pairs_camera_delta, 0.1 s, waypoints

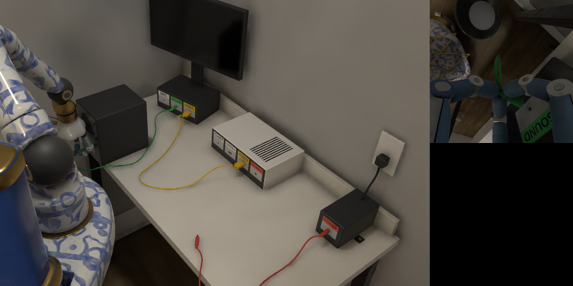R -442 33 1514, 1 74 68, 73 -46 50, 7, tips 0 -12 133, 11 5 133, -11 4 133. Base. Camera 1000, 4 -79 -61

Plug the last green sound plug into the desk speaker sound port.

position x=+0 y=+1 z=+0 grip=-7 thumb thumb_x=+0 thumb_y=+5 thumb_z=-3 index index_x=-7 index_y=-3 index_z=-5 middle middle_x=+8 middle_y=-2 middle_z=-5 | base forward=-1 left=+0 turn_left=+0.0
